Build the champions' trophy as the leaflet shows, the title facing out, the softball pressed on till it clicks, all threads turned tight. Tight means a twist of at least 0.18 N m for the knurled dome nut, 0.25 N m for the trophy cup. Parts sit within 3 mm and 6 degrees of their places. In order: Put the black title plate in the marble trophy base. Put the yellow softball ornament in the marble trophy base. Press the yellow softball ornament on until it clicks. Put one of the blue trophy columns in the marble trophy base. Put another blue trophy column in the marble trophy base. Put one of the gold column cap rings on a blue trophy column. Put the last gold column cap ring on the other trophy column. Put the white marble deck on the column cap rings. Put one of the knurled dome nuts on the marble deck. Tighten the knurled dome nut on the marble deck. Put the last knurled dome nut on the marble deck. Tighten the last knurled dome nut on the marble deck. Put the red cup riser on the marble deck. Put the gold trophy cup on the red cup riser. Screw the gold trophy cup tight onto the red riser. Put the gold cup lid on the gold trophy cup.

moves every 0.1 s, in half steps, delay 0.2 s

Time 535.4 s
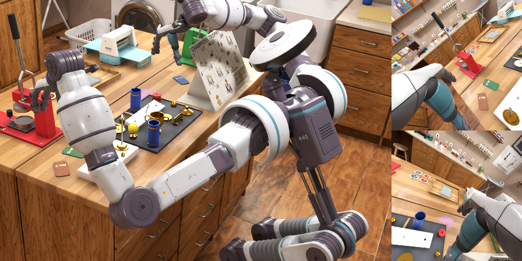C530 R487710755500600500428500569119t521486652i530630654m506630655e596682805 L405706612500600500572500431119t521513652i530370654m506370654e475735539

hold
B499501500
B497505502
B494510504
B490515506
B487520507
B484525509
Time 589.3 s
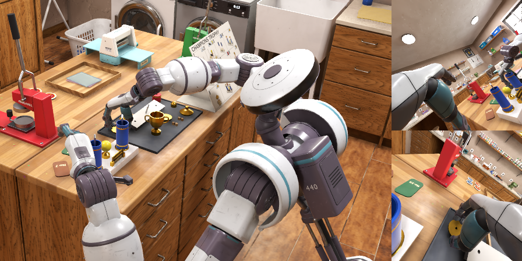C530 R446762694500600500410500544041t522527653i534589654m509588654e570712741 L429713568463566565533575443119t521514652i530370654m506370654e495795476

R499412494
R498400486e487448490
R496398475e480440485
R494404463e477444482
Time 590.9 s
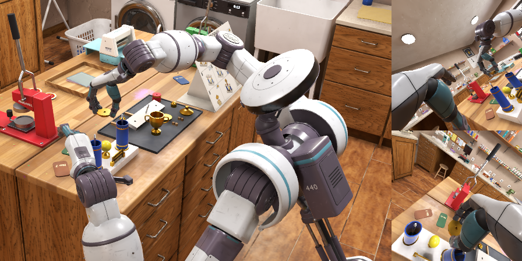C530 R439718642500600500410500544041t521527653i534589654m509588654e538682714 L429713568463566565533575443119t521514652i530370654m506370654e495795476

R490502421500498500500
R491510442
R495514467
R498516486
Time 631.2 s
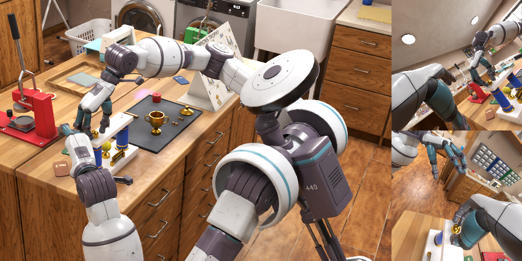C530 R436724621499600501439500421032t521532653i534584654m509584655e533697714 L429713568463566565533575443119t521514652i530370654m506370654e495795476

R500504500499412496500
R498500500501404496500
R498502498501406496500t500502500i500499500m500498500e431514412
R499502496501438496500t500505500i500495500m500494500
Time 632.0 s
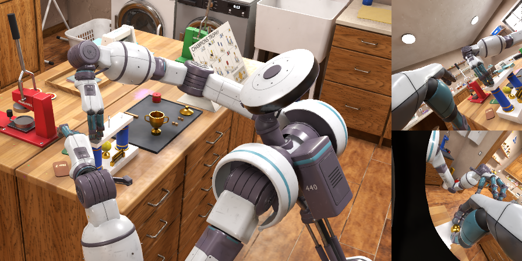C530 R435724621500600499526499403020t521537653i534577654m509577655e516705695 L429713568463566565533575443119t521514652i530370654m506370654e495795476

R502500500500586500500t502520494i499491497m499490496
R503498505498598502500t504533488i498487495m499487493e570476584
R506498501497596504500t505533487i497486495m499487494
R504496499498592502500i497485495m499485494e562444554
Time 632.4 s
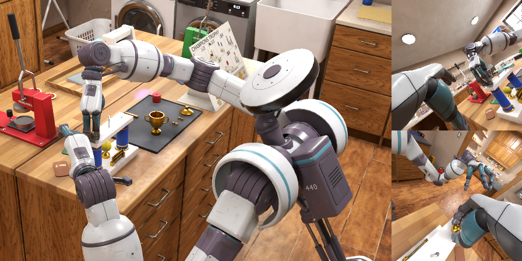C530 R435724621501600501476501403014t519541652i534575654m509574654e525702707 L429713568463566565533575443119t521514652i530370654m506370654e495795477

R503496496498586502500t507531488
R503496496497582504500e547422522
R503496496499582504500t507529489m499487494
R503496496500582502500t506527490i497487495m499488494
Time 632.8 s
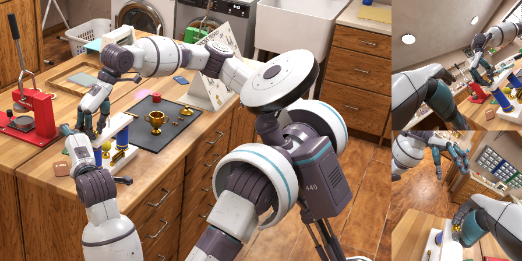C530 R436724621501600500423501436013t519541652i534574654m509573654e536688715 L429713568463566565533575443119t521514652i530370654m506370654e495795476

R501496496500582502500t506524492i498488496m500489495e504438476
R501496496500588502500t506523493m500490496e478480470
R501496496500594502500t506522493i498489496m500491496e456510461
R499496494502600502500t505521493
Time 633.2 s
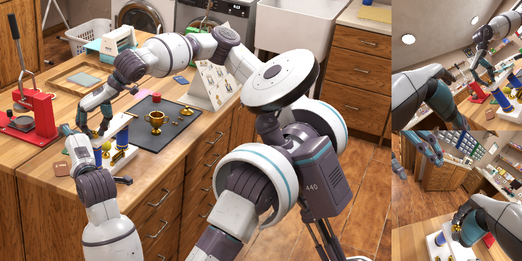C530 R436725621501600499400501492013t520541653i534575654m509574654e537677711 L429713568463566565533575443119t521514652i530370654m506370654e495795477

R499496494502606500500t505519494i497490497m500492496
R497496493502612500500t505519494e443448398
R497496493502616500500
R497496495504616499500i498490496e439474385
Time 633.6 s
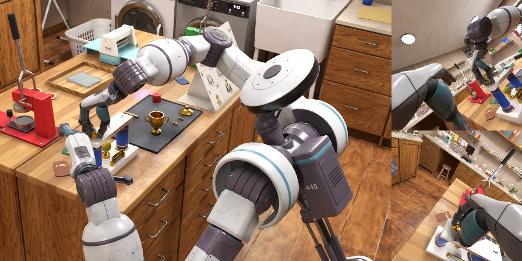C530 R436725620500600498422501563014t520541653i533575655m509574654e527673697 L429713568463566565533575443119t521514652i530370654m506370654e495795476

R497496495504616499500e450462379
R497496495504590499500t503510497i499495498m500496498e469462402
R496494497504546499500t500501500i500500501m500500501
R498494500502514500500t500499500i500500501m500499500
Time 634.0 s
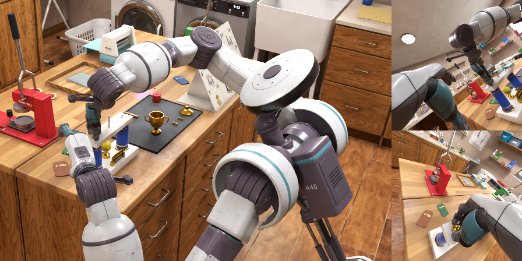C530 R436725620500600499489501599014t520541653i534576654m509575654e517666676 L429713568463566565533575443119t521514652i530370654m506370654e495795476

R498494500500502500500t500499500i499500500m500500499
R498496500500474500500t501499500i500500499m500500499
R498496500500430500500t501499500i500501499m500501499e532490556
R502496500500398500500t501495500i500504499m500503499
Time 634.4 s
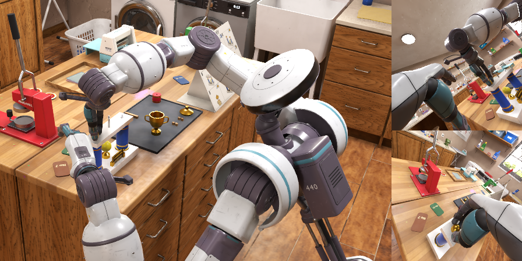C530 R435724620500600500488500599019t519539653i533578655m509578655e517666675 L429713568463566565533575443119t521514652i530370654m506370654e495795476

R504498503500388500500t501493500i500507500m500506499e557508602
R504500503500386500500t501495500i500505500m500506499
R502502502498386500500m500504500e555548610
R502502502496390501500m500501500e551560601
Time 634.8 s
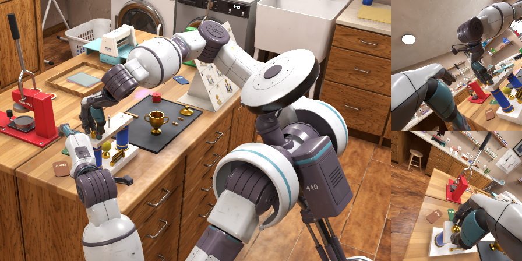C530 R436724620501600501422500562030t521533653i534583654m509584654e528667694 L429713568463566565533575443119t521514652i530370654m506370654e495796477

R501502504496400501500m500499500e548550583
R501502504496406499500
R500500502496412499500e520562550
R498502502496416499500
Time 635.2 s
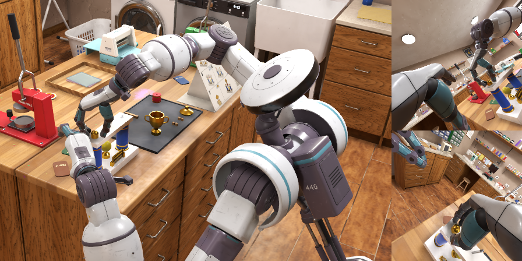C530 R436724620500600502400500492031t521532653i534584654m509584654e536677711 L429713568463566565533575443119t521514652i530370654m506370654e495795477

R498502502496420499500
R500504502496420497500
R499504504498418498500
R498504502498418498500e465550478
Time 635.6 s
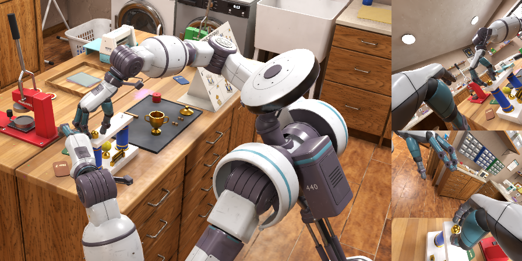C530 R436723620499600501423500437031t521532653i534584654m509584654e535692715 L429713568463566565533575443119t521514652i530370654m506370654e495795477

R498504500499418496500
R498500498499416496500e447534449
R498504498501408496500
R498502500501398496500m500501500
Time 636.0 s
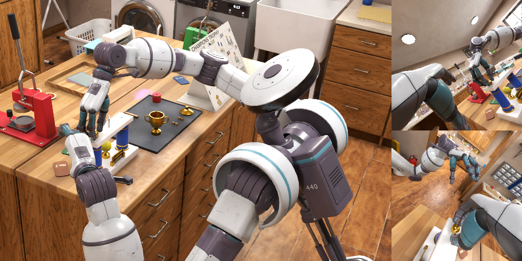C530 R436724621499600500473500404031t521532653i534584654m509584654e527702709 L429713568463566565533575443119t521514652i530370654m506370654e495795477

R500502498501420496500t500503500i500497500m500497500e443510424
R501502496501460496500t500507500i500493500m500494500
Rt500509500i500491500m500490500
Rt501503500i500499500m500499500
